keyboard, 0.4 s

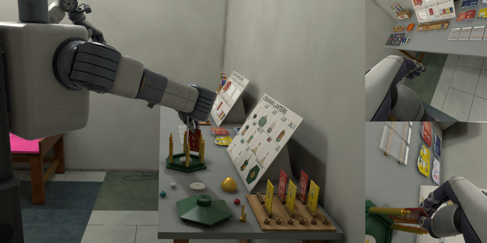R 65 412 1359, 45 87 -22, 43 0 90, 0, tips 15 39 124, 24 52 126, 6 52 125, -10 42 56, -22 42 51. L -372 124 1497, 0 100 0, -63 0 -77, 96, tips 15 12 123, 21 -106 124, 4 -106 125, -13 -107 122, -28 -104 102. Base. Camera 528, 1 27 96, 100 -4 0

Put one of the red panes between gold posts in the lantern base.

R> a5 f6 s10 i3 l1
